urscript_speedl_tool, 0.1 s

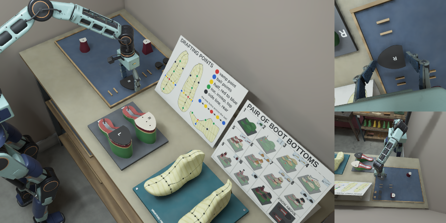R -167 1289 1248, 0 100 1, -60 -1 80, 102. Base. Camera 1323, 1 77 64, 100 -1 0

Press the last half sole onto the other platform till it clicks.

speedl(in_tool([0.000, 0.000, 0.000, 0.00, 0.00, 0.00]), a=5)
rq_move(66)
set_base([0.000, 0.000, 0.00])
